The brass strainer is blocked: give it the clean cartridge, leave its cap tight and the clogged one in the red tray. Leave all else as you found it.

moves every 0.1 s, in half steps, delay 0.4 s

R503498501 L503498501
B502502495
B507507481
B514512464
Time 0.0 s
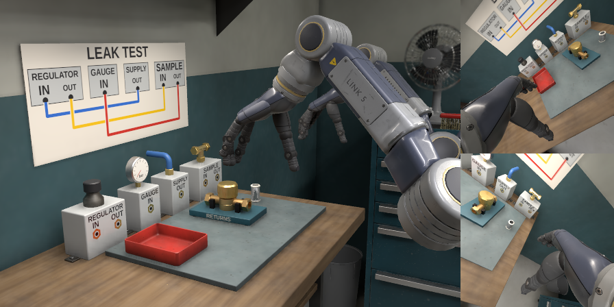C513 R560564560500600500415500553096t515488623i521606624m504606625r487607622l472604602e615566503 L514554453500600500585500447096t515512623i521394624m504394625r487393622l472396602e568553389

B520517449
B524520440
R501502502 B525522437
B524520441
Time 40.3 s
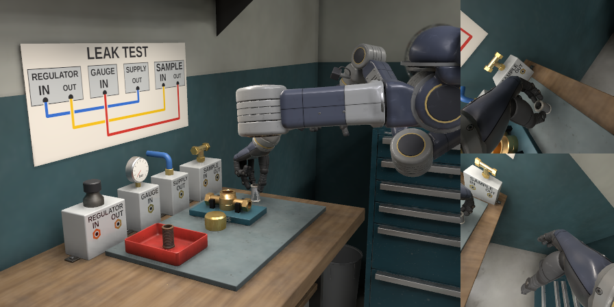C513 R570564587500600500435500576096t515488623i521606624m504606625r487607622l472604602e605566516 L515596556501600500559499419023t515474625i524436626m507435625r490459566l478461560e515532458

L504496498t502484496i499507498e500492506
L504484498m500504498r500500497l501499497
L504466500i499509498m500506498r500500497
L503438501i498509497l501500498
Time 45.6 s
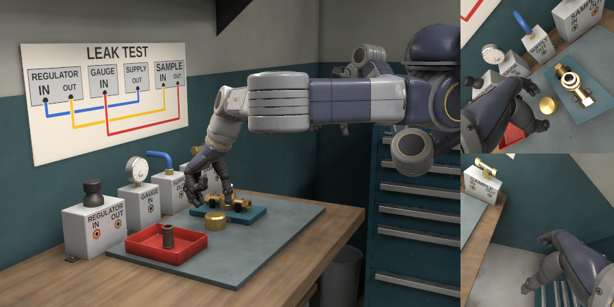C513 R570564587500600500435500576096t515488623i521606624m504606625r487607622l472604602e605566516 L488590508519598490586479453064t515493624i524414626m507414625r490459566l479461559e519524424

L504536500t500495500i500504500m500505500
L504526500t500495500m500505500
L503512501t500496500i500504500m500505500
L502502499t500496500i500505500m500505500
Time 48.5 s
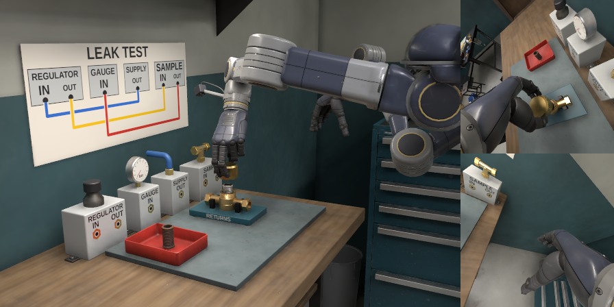C513 R570565587500600500435500576096t515488623i521606624m504606625r487607622l472604602e606566516 L497578529505598520523480595044t515484624i524425625m506425625r490458556l478459551e519513472

hold
hold
L501504497
L501512497
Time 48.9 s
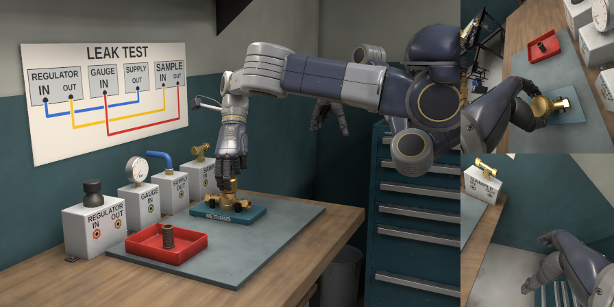C513 R570564587501600500435500576096t515488623i521606624m504606625r487607622l472604602e606566516 L496585529504598521516479596044t515484624i524425625m506425625r490458556l478459551e519515472

L502514499
L502512499
L504506498
hold
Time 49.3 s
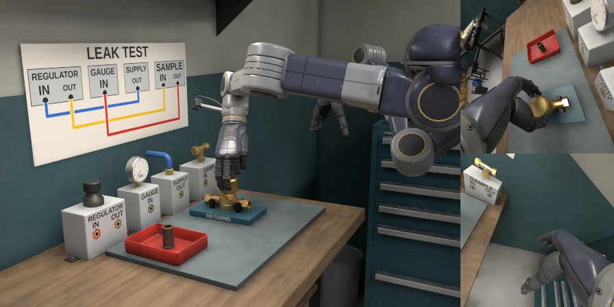C513 R570564587500600500435500576096t515488623i521606624m504606625r487607622l472604602e606566516 L496586529504598520516479596044t515484624i524425625m506425625r490458556l478459551e519516472

hold
L502502499502512499500
L502502499502526499500
L502502499502546499500
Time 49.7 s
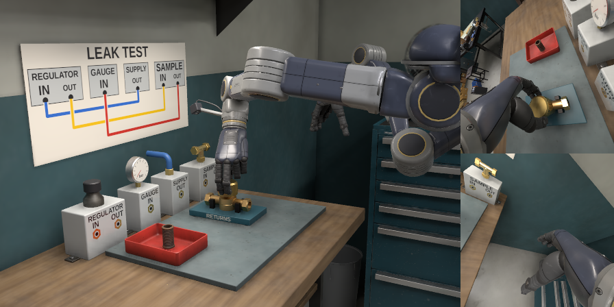C513 R571564587500600500435500576096t515488623i521606624m504606625r487607622l472604602e606566516 L496587529503598520517480597044t515486624i524426625m506426624r490458556l478459551e519517473

L500502500502568499500e495486476
L498502501502590499500
L499502503502604499500e493480455
L500502504502608499500
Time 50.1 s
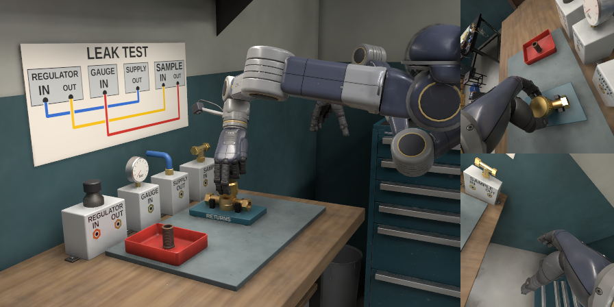C513 R570564587500600500435500576096t515488623i521606624m504606625r487607622l472604602e606566516 L496587529506598519529480593044t515486624i524426625m506427624r490458556l478459551e518516470

L502502504502608499500e494488442
L502502506501610497500
L504502505499610498500e495508439
L506502504500610500500
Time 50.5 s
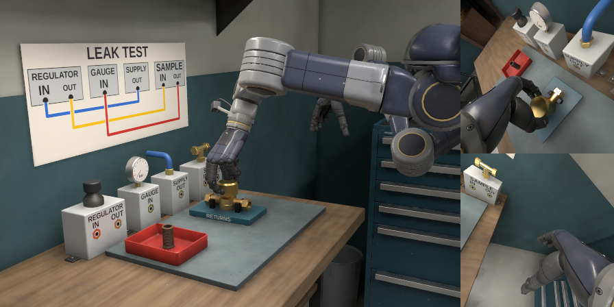C513 R570564587500600500435500576096t515488623i521606624m504606625r487607622l472604602e606566516 L496587529517598511582480554044t516486624i524426625m506427624r490458556l478459551e517512461

L508502503502608499500e496524448
L508502503501604497500
L509502501499600498500e496540469
L509502501499596498500e497544477
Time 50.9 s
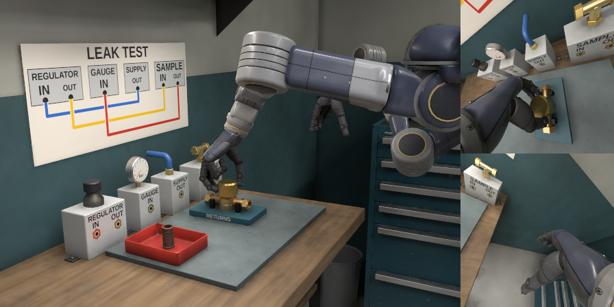C513 R570564587500600500435500576096t515488623i521606624m504606625r487607622l472604602e605566516 L496587530520598494595479477044t516486624i524426625m506427624r490458556l478459551e516512448

L509502501499594498500e497546493
L508502499499596498500e497548508
L510502498500598500500e497548519
L509502496500600500500e497540534
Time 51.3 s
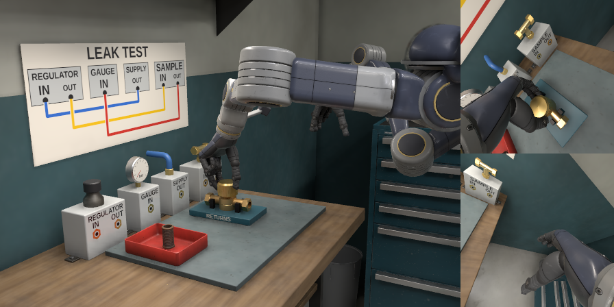C513 R570564587500600500435500576096t515488623i521606624m504606625r487607622l472604602e606566516 L496587530511598482553479417044t516485624i524426625m506426624r490458556l478459551e515519440

L509502496497604499500t500478496i499510499m500508498r499499500e499530550
L509502494497608499500e499520567
L509502494498610501500e502512575
L506502493498610501500e507500579
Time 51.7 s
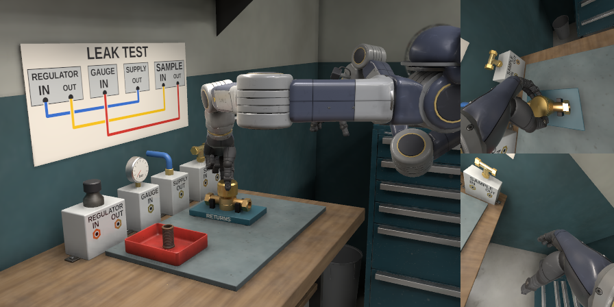C513 R570564587500600500435500576096t515488623i521606624m504606625r487607622l472604602e605566516 L496587531496598480485480403044t516485624i524426625m506426624r490458556l478459551e515528443

L506502493498610501500e510496582
L503502492499608503500e512492577
L503502492499608503500
L503502492499602503500
